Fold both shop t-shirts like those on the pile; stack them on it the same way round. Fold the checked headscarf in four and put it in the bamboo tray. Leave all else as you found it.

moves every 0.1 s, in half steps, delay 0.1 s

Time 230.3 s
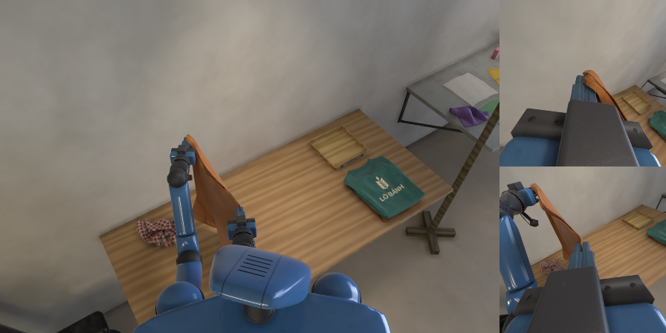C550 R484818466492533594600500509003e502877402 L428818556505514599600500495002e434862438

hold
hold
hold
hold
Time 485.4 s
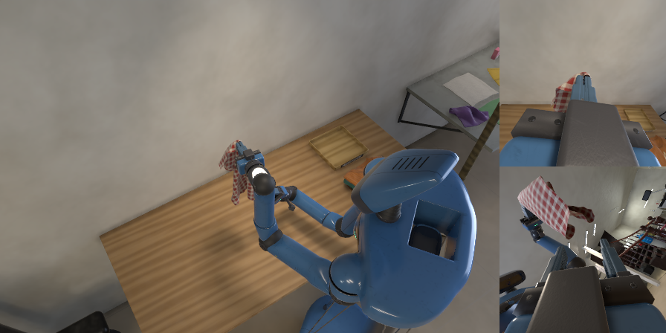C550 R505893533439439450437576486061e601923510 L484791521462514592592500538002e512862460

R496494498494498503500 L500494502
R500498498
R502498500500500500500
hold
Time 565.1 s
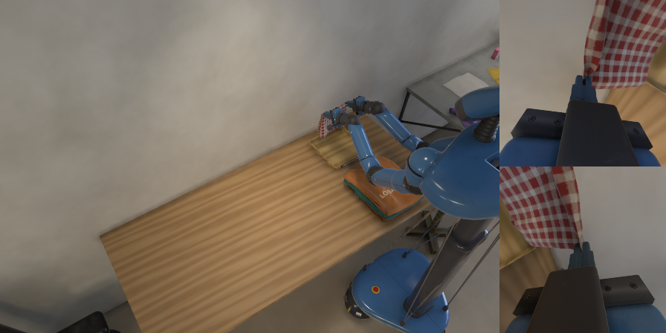C550 R630911708448545573475411538003e712904607 L597910687453545576525589463003e644901567

R502504522509500505500 L502504522506500503500
R502504518506500503500 L502504518506500503500
R502502516504502502500 L504504516
R501502512504502502500 L501502512504500502500
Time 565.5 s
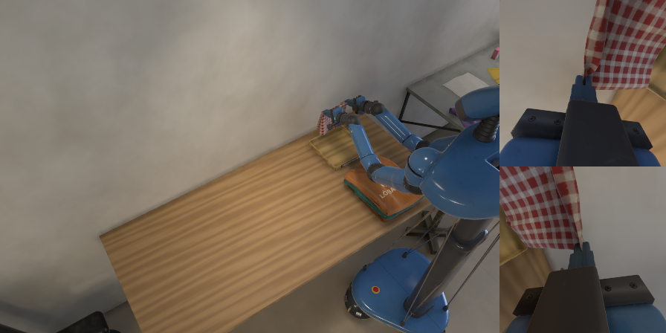C550 R630912712447540575478408533003e712904609 L597912692452540578522592467003e644899569

R501502510504500504500 L501500510504500502500
hold
hold
R502498500
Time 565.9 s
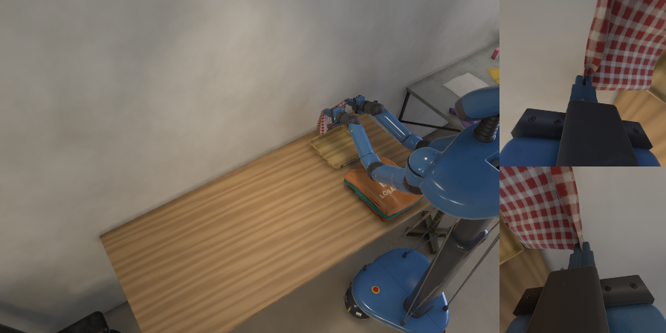C550 R630912714447537576480407531003e713903609 L597912694451538579521593469003e644898570

hold
hold
hold
L498500498
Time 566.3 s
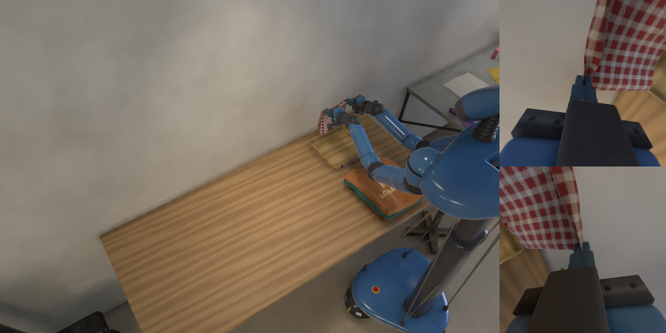C550 R631912714447537576479407531003e713903609 L597912694451538579521593469003e644898570

R500498498
hold
L500498498
hold
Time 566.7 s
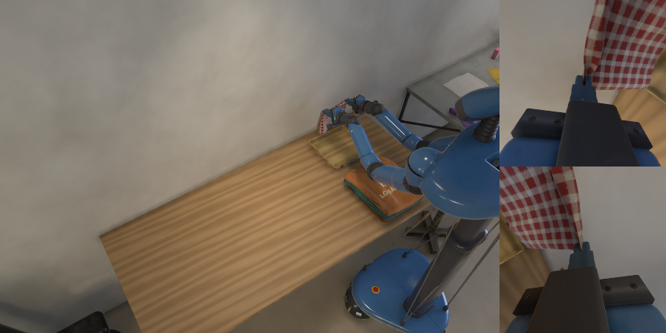C550 R631912714447537576479407531003e713903609 L597912694451538579521593469003e644898570

hold
hold
hold
hold
hold
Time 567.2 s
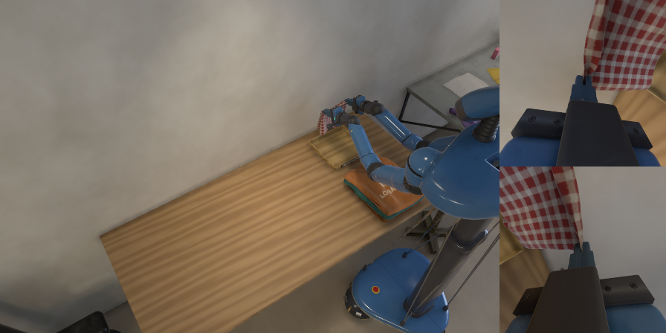C550 R631912714447537576479407531003e713903609 L597912694451538579521593469003e644898570

hold
R500500500 L500500500
R500508500e498510500 L500510500e500510500
R500524500e500526500 L500524500e500528500
R500540500e500540500 L500540498e500542498
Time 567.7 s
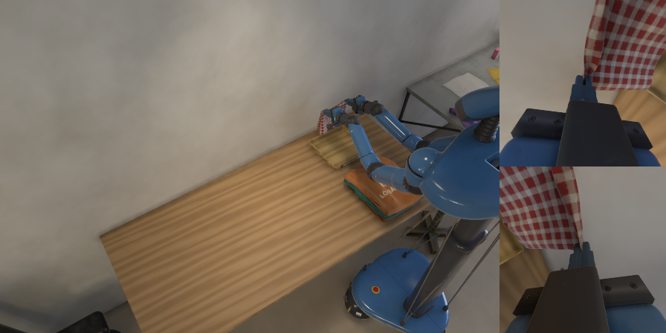C550 R631914714447537576479407531003e713906609 L597914694451538579521593469003e644900570

R500550500e500544498 L500550500e500544498
R500550500e500542498 L500550500e500542498
R500544498e500540500 L502542500e500540500
R500536498e500540500 L502536500e500540500
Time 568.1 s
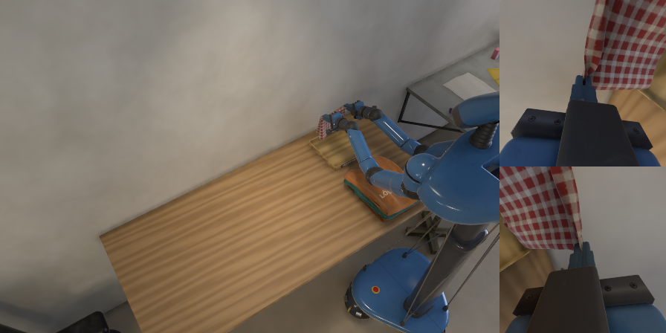C550 R630923714447537576479407531003e713913609 L597923694451538579521593469003e644908570

R500538498e500540500 L500538498e500542500
R500536500e500540500 L500536498e500542500
R500524500e498538502 L500524500e500538500
hold
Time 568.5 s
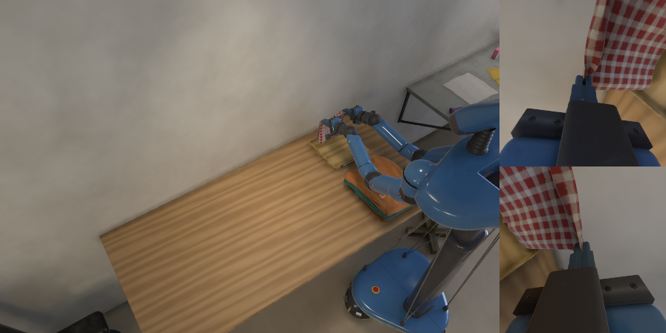C550 R630932714447537576479407531003e713922609 L597932694451538579521593469003e644917570

hold
hold
hold
hold
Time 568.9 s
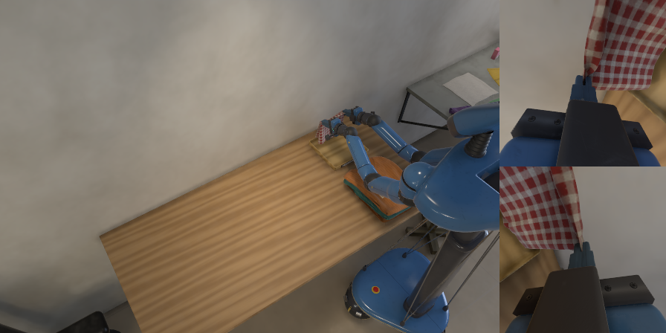C550 R630933714447537576479407531003e712924609 L597933694451538579521593469003e644919570

R500502500 L500502500
R502502500 L500502498
R504504496 L504504496
R505506491 L505506493
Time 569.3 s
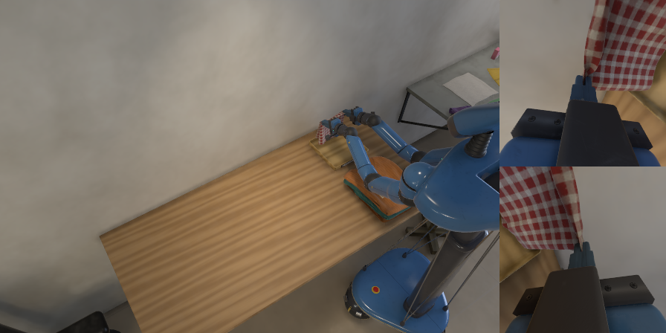C550 R630933714447537576479407531003e713925609 L597933694451538579521593469003e644919570

R505506491 L505506493
R505506493 L505506493
R506508495 L505506493
R504510496 L504508496
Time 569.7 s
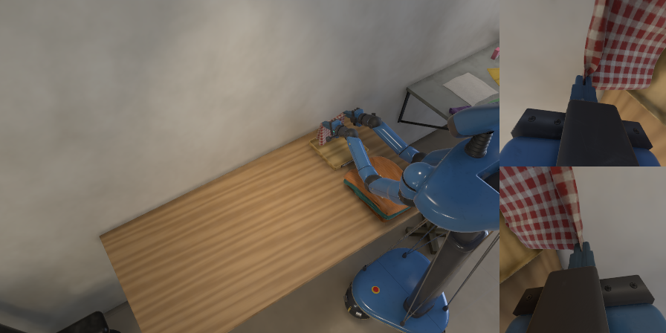C550 R632935713447537576479407531003e714926608 L598935692451538579521593469003e645921569

R504510496 L504510496
R502510498500500498500 L502512498
R500512500 L500512500
R498514504 L498512504
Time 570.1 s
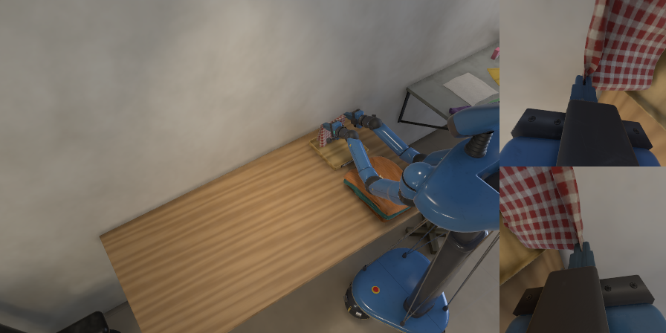C550 R632937712447538576479407531003e714927607 L599937692451538579521593469003e645922568

R495514509 L495514511
R491512515 L489514515
R488510519 L488512519
R488510519 L488508519
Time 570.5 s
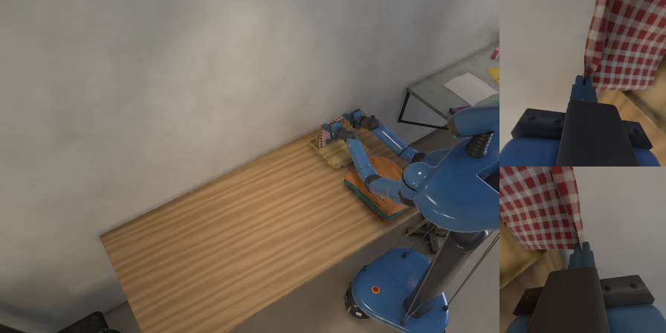C550 R631940714447538576479407531003e713925609 L598940694451538579521593469003e645920570

R488508519 L488508519
R492506517 L489508515
R497510506 L496508504
R503512494 L503512494
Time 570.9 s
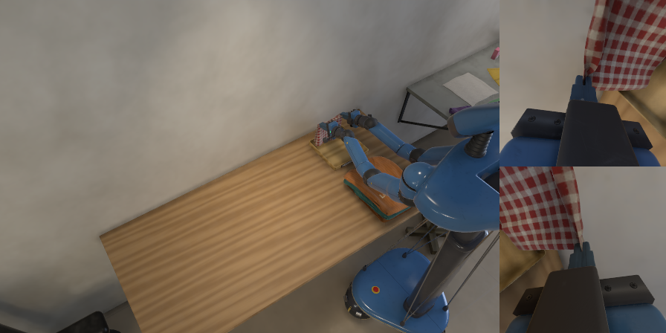C550 R628942718447538576479407531003e711921612 L595943698451538579521593469003e643914574

R507512487 L509512487
R509510485 L511508485
R510506483498500498500 L510506483498500498500
R510506481496500496500 L510506483496500496500
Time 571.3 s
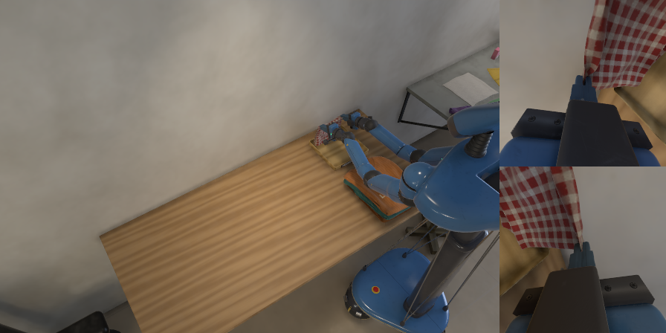C550 R629945717447538576479407531003e712923611 L596945696451538579521593469003e644917572

R510504481496500496500 L510506483496500496500
R510502483496500498500 L510502483496500498500
R510502483496500498500 L510502481496500498500
R510500483 L510500483498500498500
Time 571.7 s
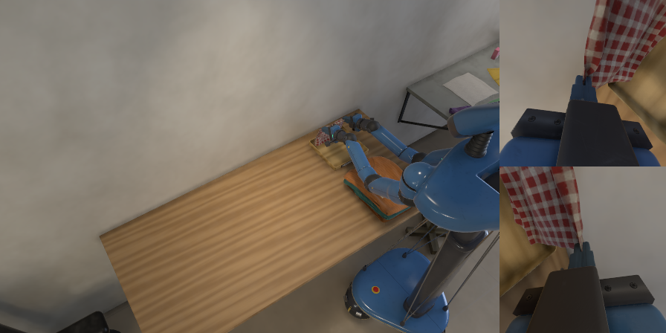C550 R632946713448542575477409535003e714926608 L598946692452542577523591465003e645920569

R510502483498500498500 L511500485498500498500
R511502485498500498500 L511500485498500498500
R509498487498500498500 L509500485
R509500485 L509502485498500498500
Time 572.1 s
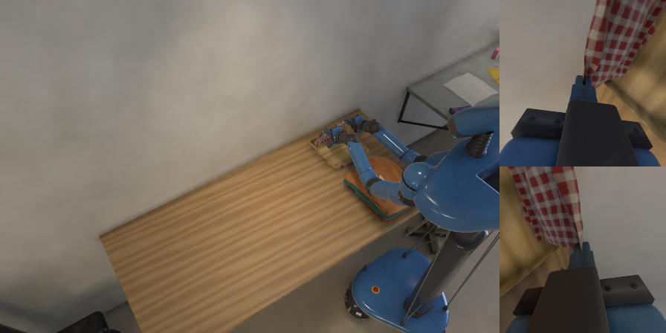C550 R634946709449544574476410536003e716929605 L601946689453544577524590464003e646924566

R507500485 L509500487
R505500489498500498500 L507500489
R504500496
R502498498500500500500 L500498500500500500500
